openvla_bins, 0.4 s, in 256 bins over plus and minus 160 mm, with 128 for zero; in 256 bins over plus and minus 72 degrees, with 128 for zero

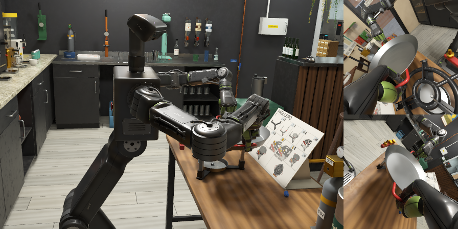R 287 128 1284, 15 94 30, -9 -29 95, 0, tips 17 47 122, 20 54 126, 6 46 123, -10 43 56, -22 42 51. L 249 22 1644, -4 96 28, -9 -28 95, 0, tips 16 -51 120, 25 -52 125, 4 -43 120, -10 -43 56, -22 -42 51. Base. Camera 734, 5 -96 -28

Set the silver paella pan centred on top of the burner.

105 108 193 127 131 129 0 128 128 128 128 128 128 128 128 128 128 128 128 128 128 128 115 108 193 128 131 129 0 128 128 128 128 128 128 128 128 128 128 128 128 128 128 128 128 128 128
